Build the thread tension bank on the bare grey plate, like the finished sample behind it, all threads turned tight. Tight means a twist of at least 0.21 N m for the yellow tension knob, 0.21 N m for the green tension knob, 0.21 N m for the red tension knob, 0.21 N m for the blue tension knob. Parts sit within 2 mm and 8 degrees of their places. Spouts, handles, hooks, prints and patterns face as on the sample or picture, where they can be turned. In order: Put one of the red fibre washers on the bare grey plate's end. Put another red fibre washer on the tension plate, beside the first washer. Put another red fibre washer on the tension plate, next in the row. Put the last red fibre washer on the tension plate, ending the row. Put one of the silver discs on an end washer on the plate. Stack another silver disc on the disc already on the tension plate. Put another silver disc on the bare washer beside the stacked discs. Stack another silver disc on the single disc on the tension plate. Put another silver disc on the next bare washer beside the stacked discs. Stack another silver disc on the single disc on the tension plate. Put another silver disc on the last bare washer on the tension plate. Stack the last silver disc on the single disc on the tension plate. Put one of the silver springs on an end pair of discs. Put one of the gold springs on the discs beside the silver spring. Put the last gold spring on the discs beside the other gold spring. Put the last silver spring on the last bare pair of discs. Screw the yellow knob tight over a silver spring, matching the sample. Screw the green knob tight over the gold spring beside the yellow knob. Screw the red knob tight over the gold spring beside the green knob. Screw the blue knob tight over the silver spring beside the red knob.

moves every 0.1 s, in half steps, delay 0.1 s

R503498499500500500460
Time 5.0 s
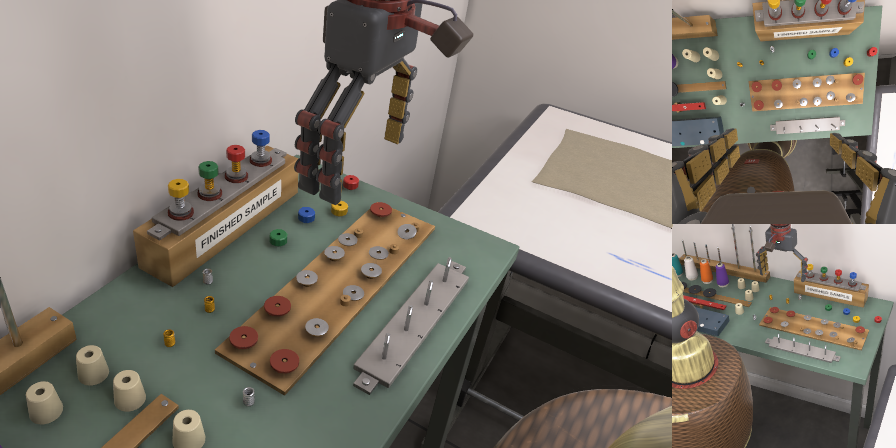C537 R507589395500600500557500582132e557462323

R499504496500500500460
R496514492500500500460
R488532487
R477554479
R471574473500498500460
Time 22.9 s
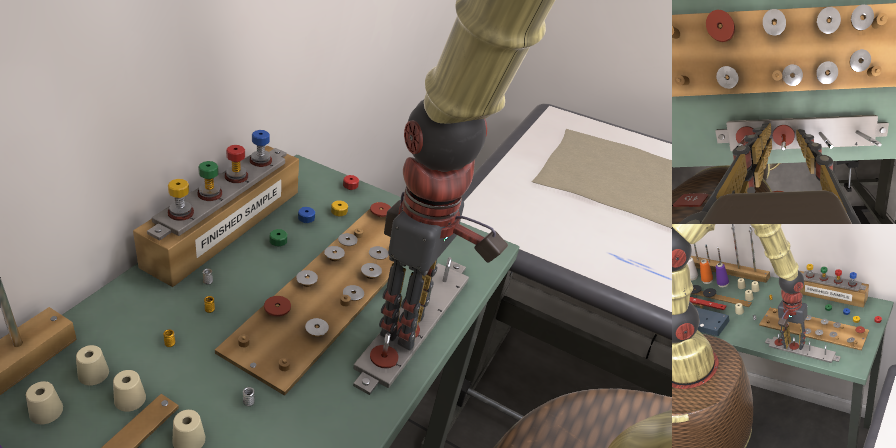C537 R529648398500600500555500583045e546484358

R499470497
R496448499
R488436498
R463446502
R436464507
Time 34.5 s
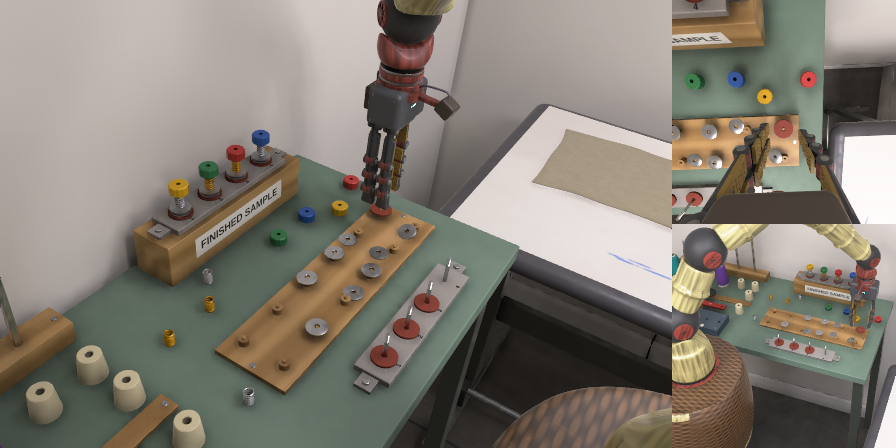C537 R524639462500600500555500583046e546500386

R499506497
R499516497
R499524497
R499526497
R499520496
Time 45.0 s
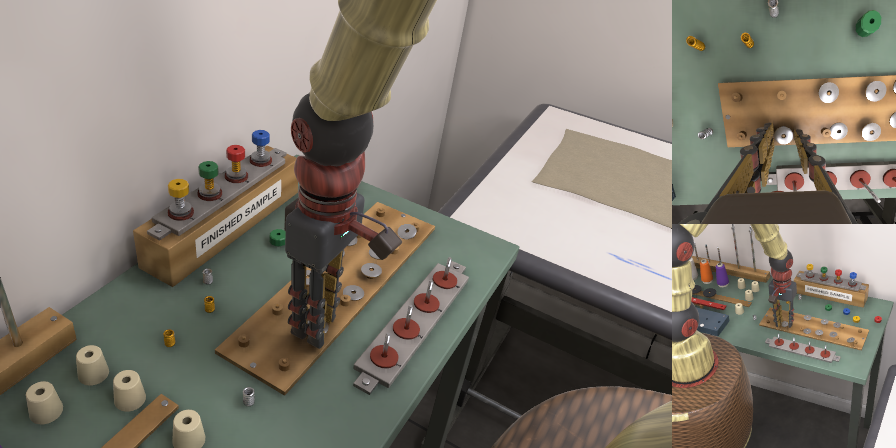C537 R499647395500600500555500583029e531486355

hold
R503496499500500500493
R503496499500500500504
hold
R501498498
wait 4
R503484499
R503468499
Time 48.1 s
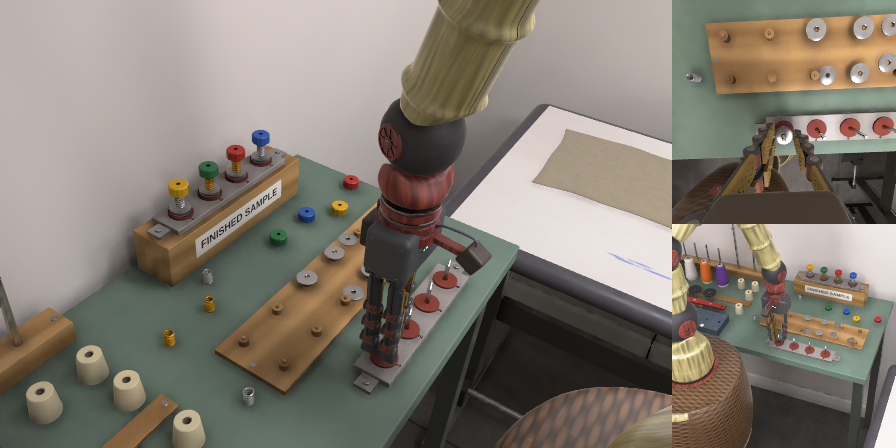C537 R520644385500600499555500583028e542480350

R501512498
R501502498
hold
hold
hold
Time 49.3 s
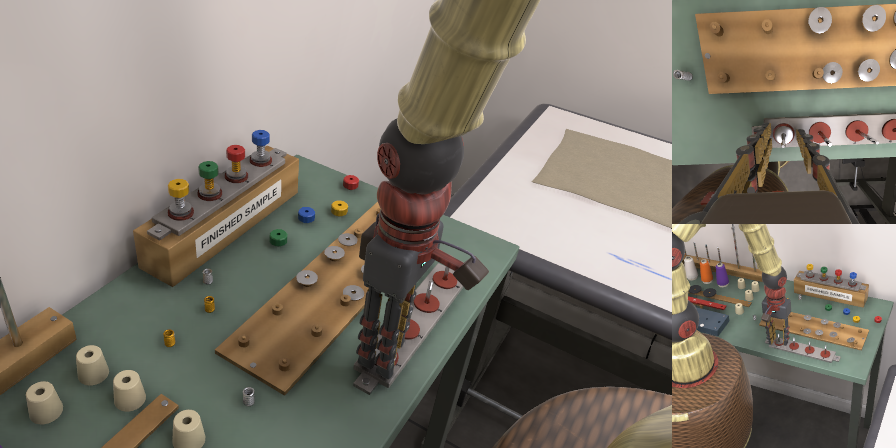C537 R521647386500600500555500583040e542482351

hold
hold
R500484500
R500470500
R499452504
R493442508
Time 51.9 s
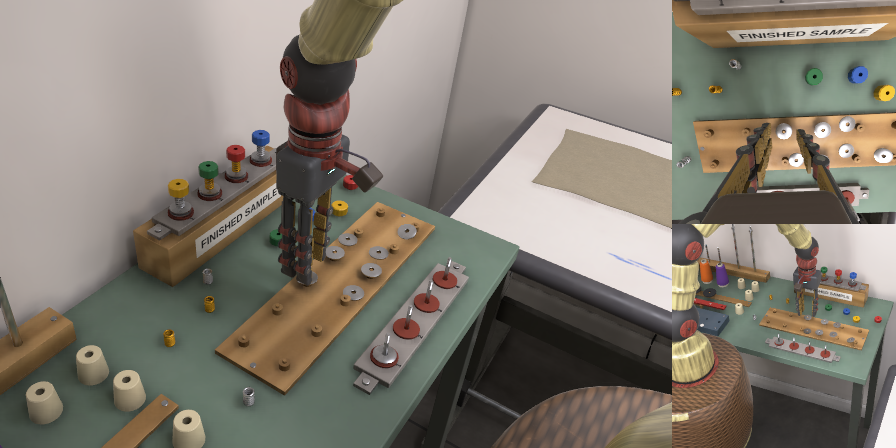C537 R495642419500600500555500583040e531489364

R501522498
R501512496
hold
R501498496
hold
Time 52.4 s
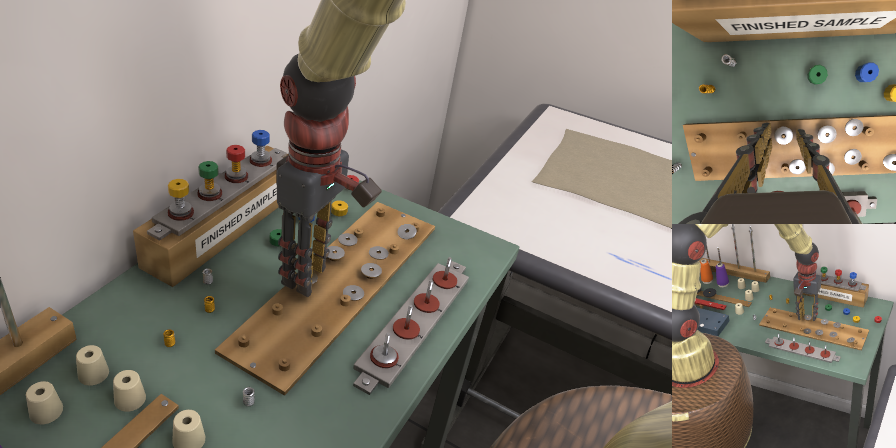C537 R495646418500600500555500583040e529492366

R501498498500500500483
hold
hold
hold
hold
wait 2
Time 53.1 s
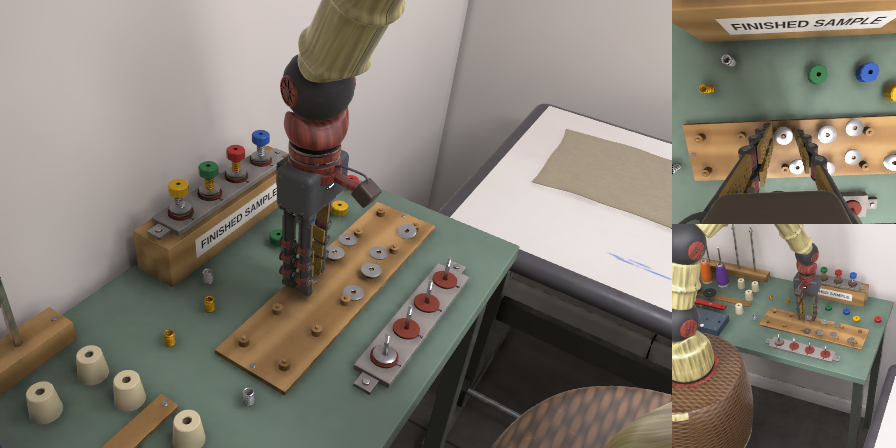C537 R495646418500600500555500583033e529492367

hold
hold
R501496498500500500493
hold
hold
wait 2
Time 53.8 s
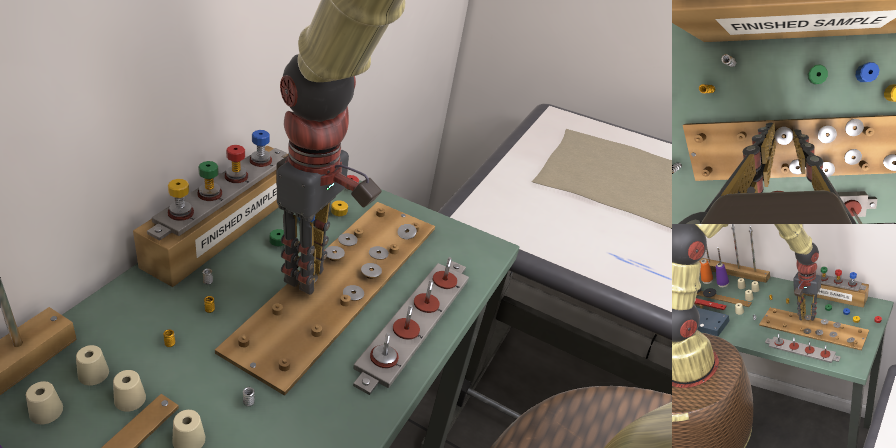C537 R495646418500600500555500583028e529492367

R501496498500500500504
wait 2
R501486498
R501472496
R505454491
R512444485
R526452467
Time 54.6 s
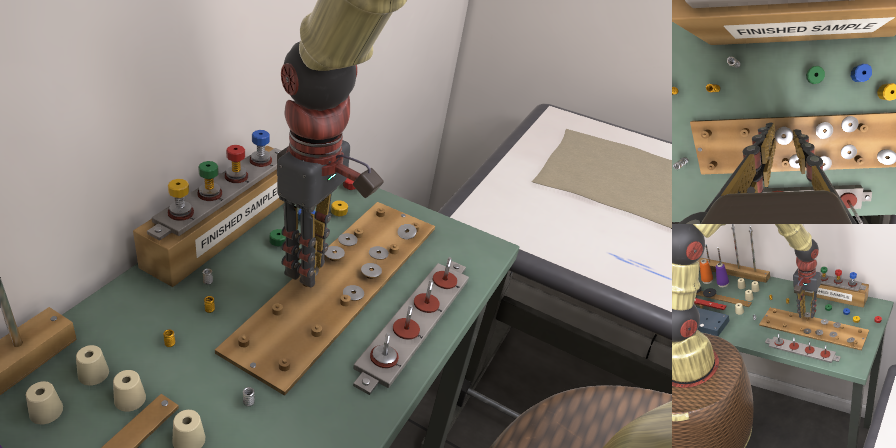C537 R495641418500600500555500583028e531489364

R543468443
R555484426
R562492420
R562498418
R559498421
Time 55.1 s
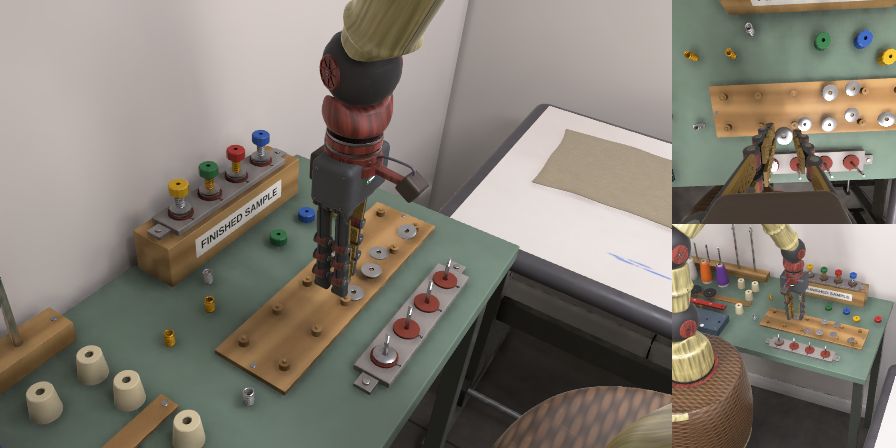C537 R507634403500600500555500583028e540479352

R551502431
R542504447
R530504464
R516502478
R508500490
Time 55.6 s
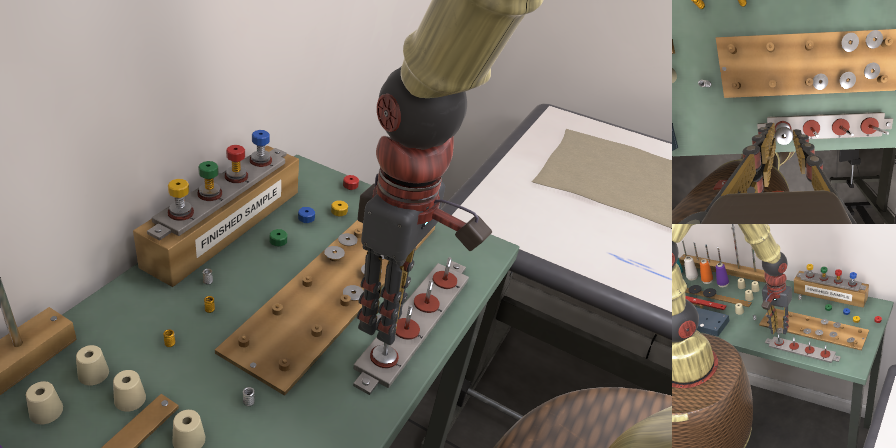C537 R519635386500600500555500583028e546475343

hold
hold
hold
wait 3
R502502501
R502508501
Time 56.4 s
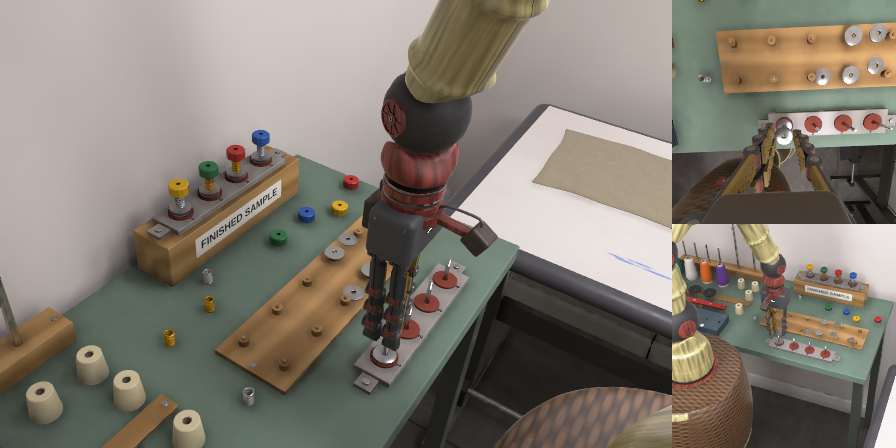C537 R520636385500600500555500583028e547475343

R500512500
R501516498
R503530497
R503542497
R501534498
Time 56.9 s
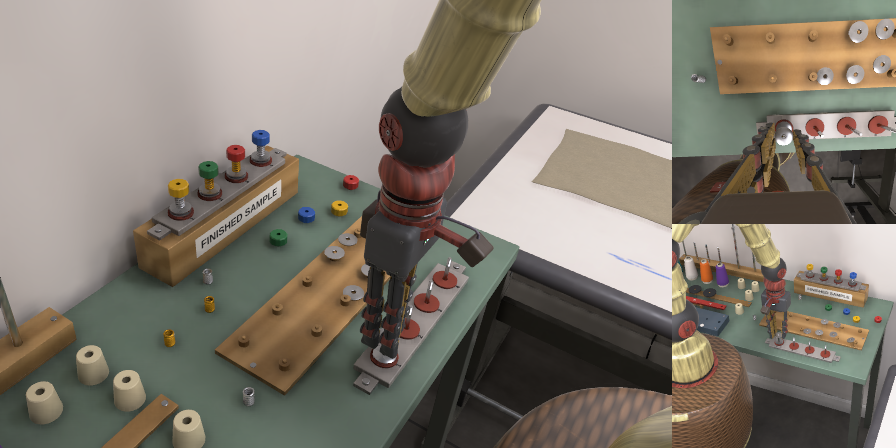C537 R520641385500600500555500583028e544478347

R503520499
hold
hold
R501498498502500501500
R501498498
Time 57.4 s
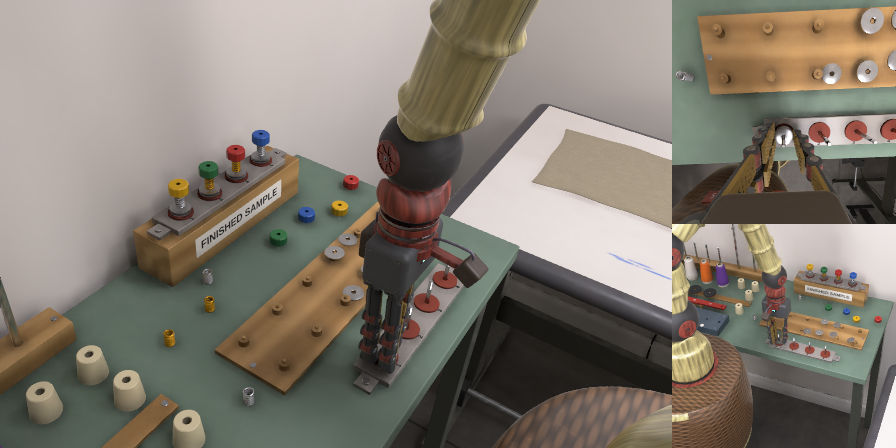C537 R520646386500600500555500583028e542481350

hold
R503496499500500500512
hold
hold
R501498498
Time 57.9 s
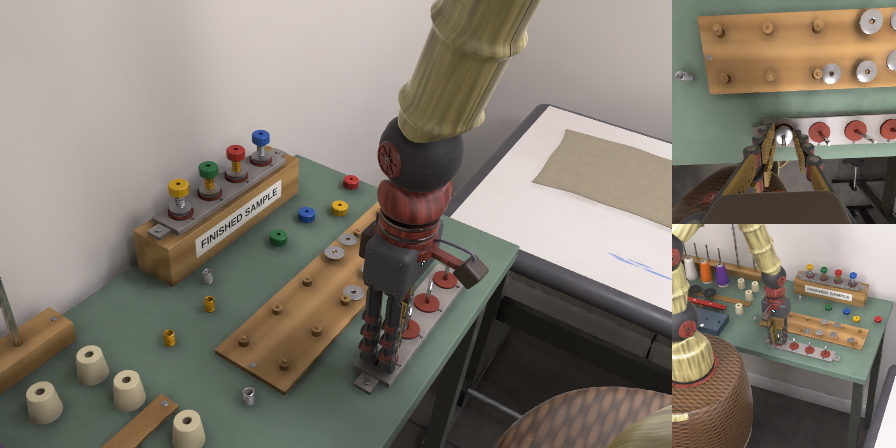C537 R520646386500600501555500583029e542481350

hold
hold
hold
hold
R503484499
R502470501
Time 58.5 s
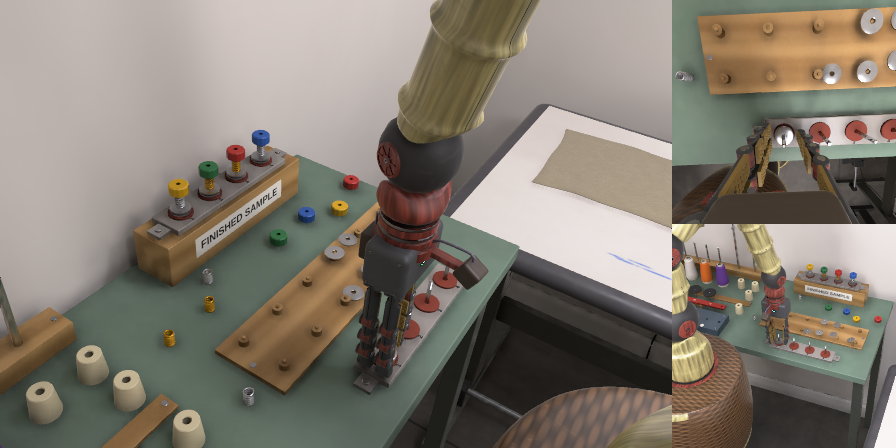C537 R520646385500600501555500583040e542481350

R500454506500502500500
R498446512500512500500
R490456528500544500500
R486472546498576499500
R482488559498590499500
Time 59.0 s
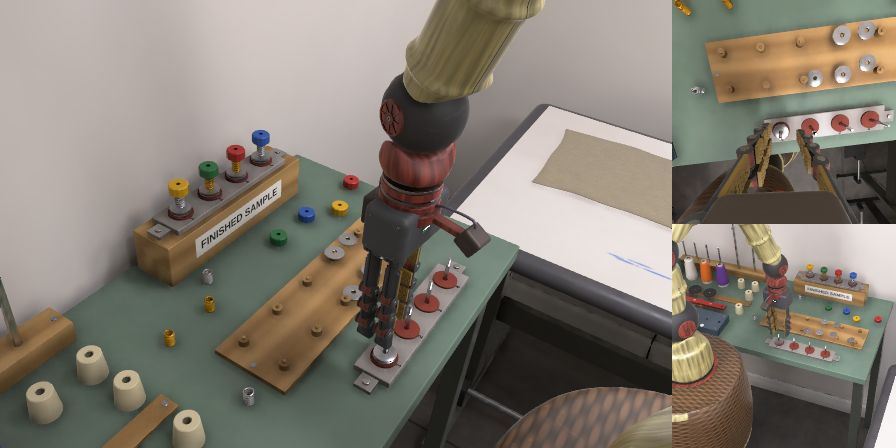C537 R519635390500600501573500569040e546476346

R481496561500594500500
R483502560502594501500
R484504558502594501500
R484510554502590501500
R485514548502582501500
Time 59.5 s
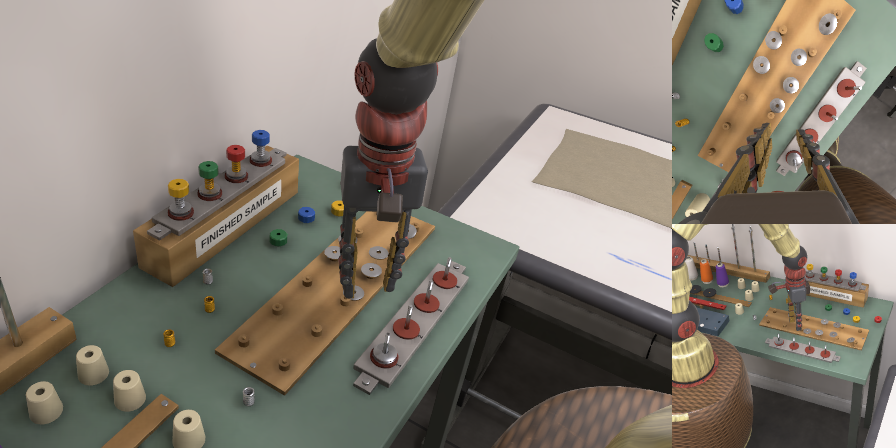C537 R514636407500600500599500487040e542481356

R490514535502556501500
R493510519502528501500
R498504506502510501500
hold
R501496496
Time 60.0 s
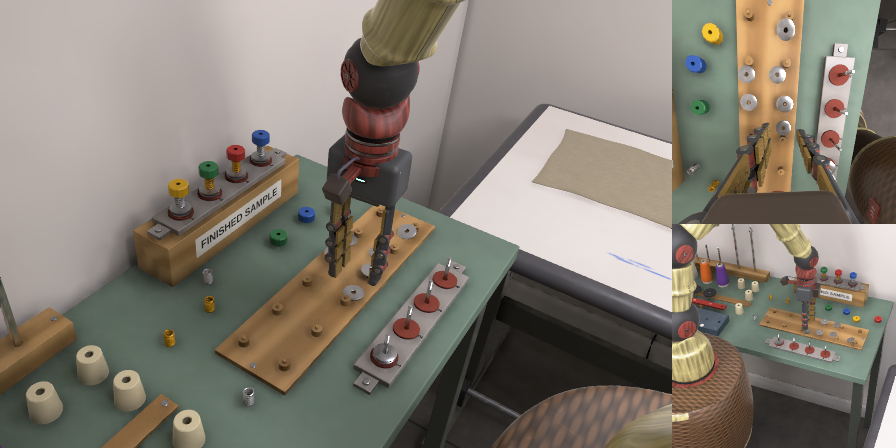C537 R511639414500600500588500453040e540484360

R501496496500500500500
hold
R501500498
R500510500
R500522500
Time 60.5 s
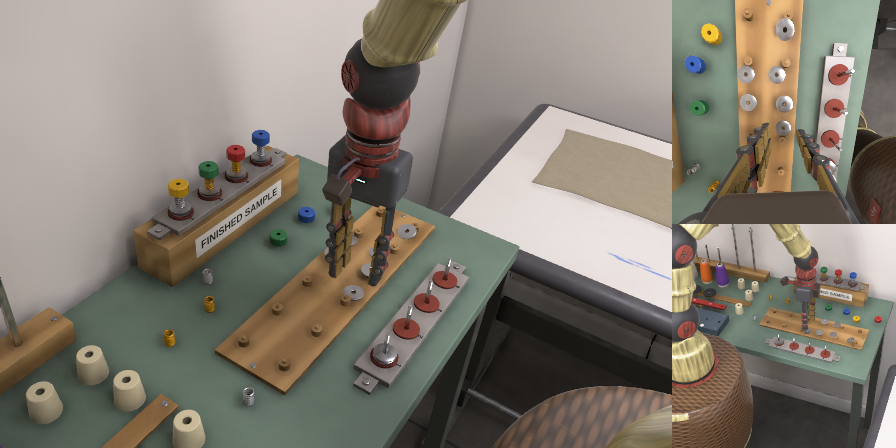C537 R511640414500600500588500452040e540485361

R501532498
R499536497
R499530497
R501516498
hold
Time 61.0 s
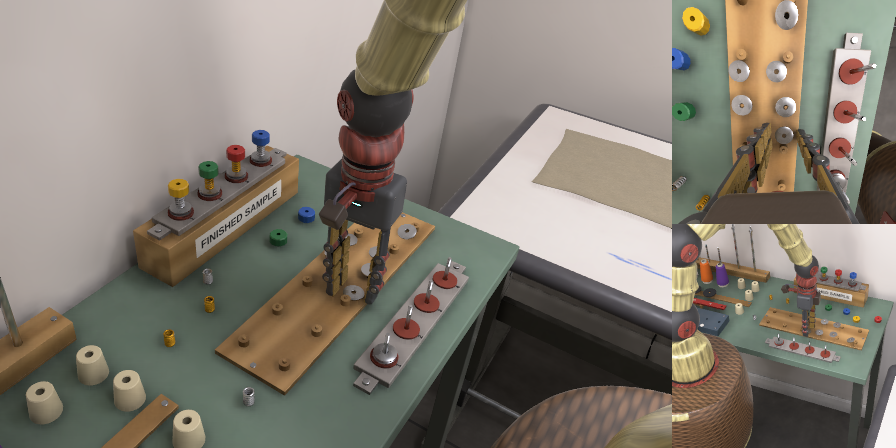C537 R511648415500600500588500453040e537490366

hold
R501502496
R501502496500500500490
R501502496500500500490
R501502496500500500490
hold
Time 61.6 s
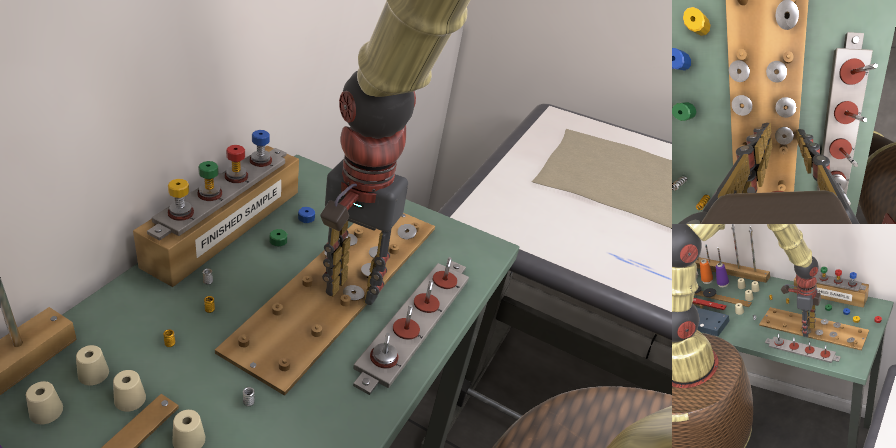C537 R511648414499600500588501453040e537490366

hold
R501502496500500500490
hold
R501502496
hold
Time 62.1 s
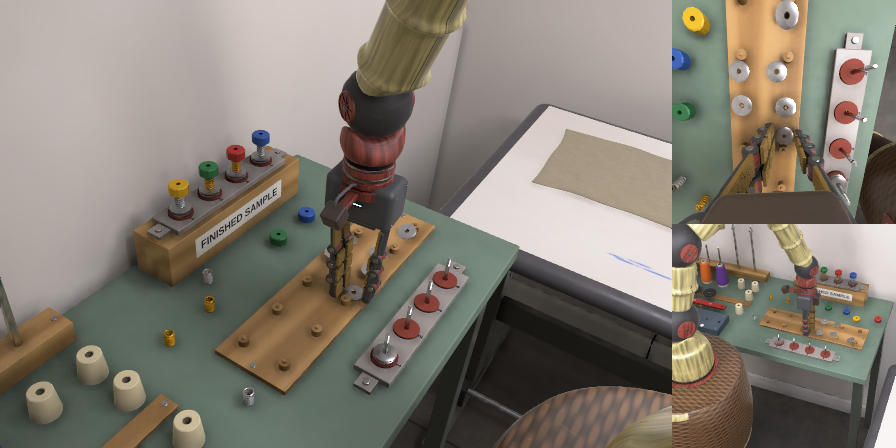C537 R511648414500600500588500453031e537490366

hold
hold
R501502496500500500493
R501502496500500500504
hold
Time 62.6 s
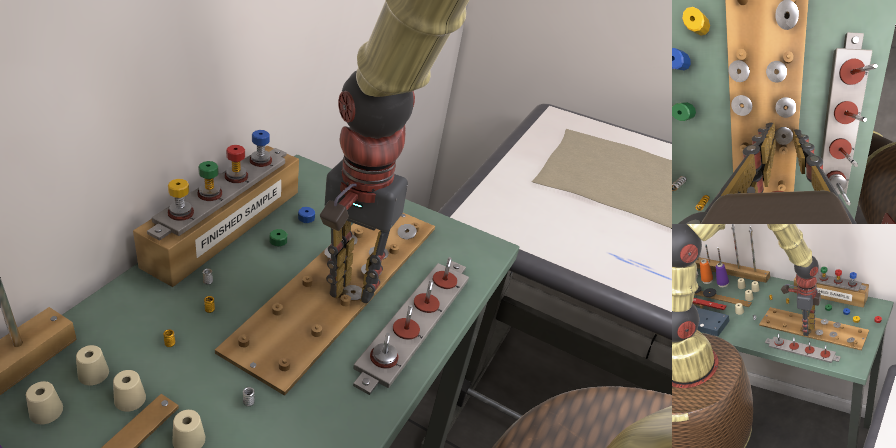C537 R511648414500600500588500453028e537490366

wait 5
R501490496
R501476496
R503456497500494500500
R506442494500482500500
R513444486500450500500
R523456476500422500500
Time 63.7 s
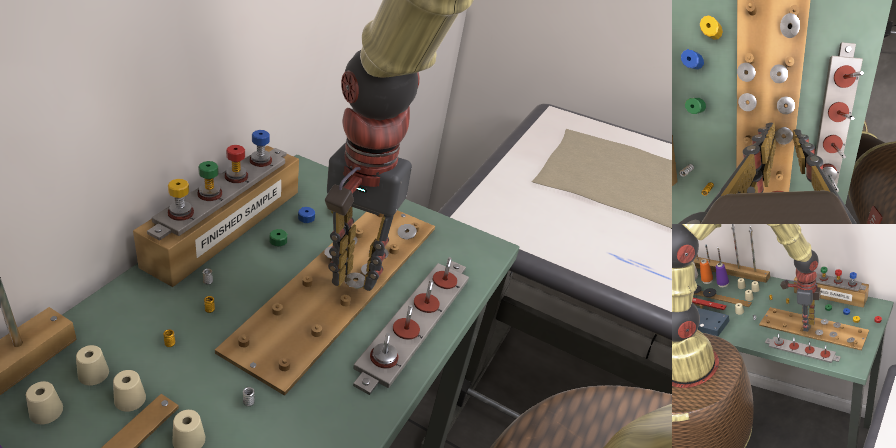C537 R512639414500600500593501463028e541483359

R529472470500410500500
R535482466499406497500
R538492463499404497500
R538496463500406500500
R538500463500408500500
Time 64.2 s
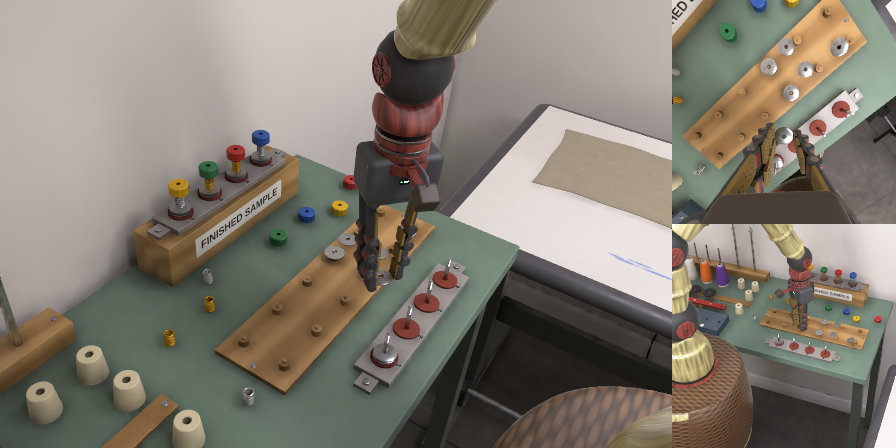C537 R521634405500600500588500547028e547478352

R536502464501414498500
R527504471501446498500
R517504481
R510500491
hold
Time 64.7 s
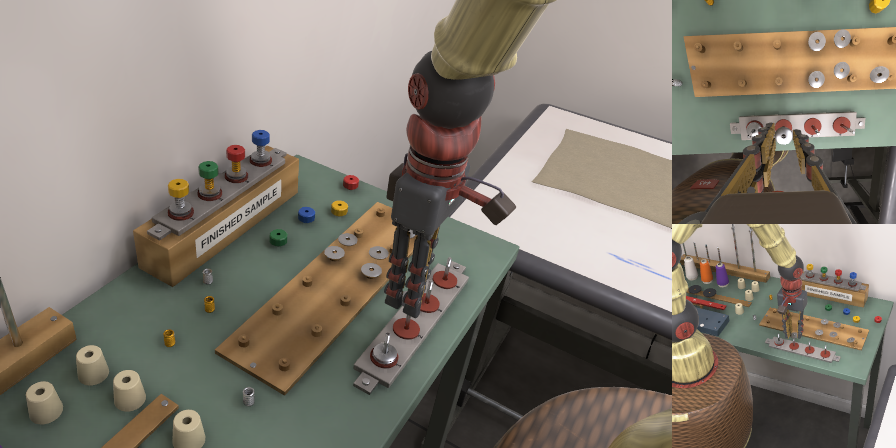C537 R528635398500600501555500584028e550476349

hold
hold
R501502498
R501506498
R501508498
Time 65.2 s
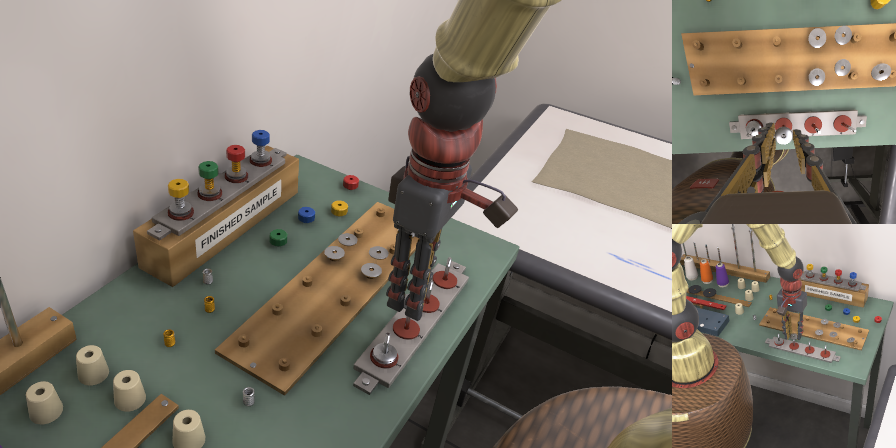C537 R528636398500600500555500583028e550477349

R500508500
R501518498
R501528498
R501532498
R503532499
